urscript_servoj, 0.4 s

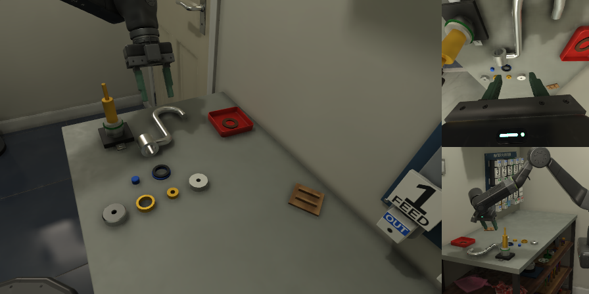R joints -13 57 63 -26 80 -52, 653 -23 138, -19 -49 -85, 96 -29 -5, 56. Torso joints 452. Base. Camera 324 -521 481, 58 48 -66, 68 -73 7
servoj([-0.2274, 1.0011, 1.0913, -0.4598, 1.4040, -0.8995])
rq_move(125)
set_torso([0.452])
set_base([0.000, 0.000, 0.0000])

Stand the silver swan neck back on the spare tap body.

servoj([-0.2155, 1.1162, 1.0778, -0.4732, 1.3188, -0.8658])
set_base([0.000, 0.000, -0.0001])
